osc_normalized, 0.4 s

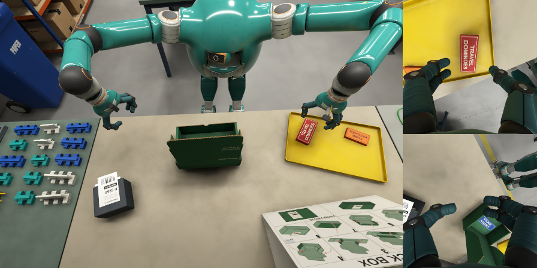R 499 -359 206, -15 10 -98, -83 52 18, 44, tips 0 -31 130, 12 30 131, -12 30 131. L 458 349 116, 0 0 -100, -49 -87 0, 71, tips 0 45 145, 12 -44 146, -12 -44 147. Base. Camera 862 -14 785, -45 -10 -89, -5 100 -9

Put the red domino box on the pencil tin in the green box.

[0.000, 0.000, 0.000, 0.000, 0.000, 0.000, 0.30, 0.000, 0.000, 0.000, 0.000, 0.000, 0.000, 0.000, 0.000, 0.000, -0.012, 0.021, -0.351, 0.000, 0.000, 0.000, -0.14, 0.000, 0.000, 0.000, 0.000, 0.000, 0.000, 0.000, 0.000, 0.000, 0.000, 0.000, 0.000]
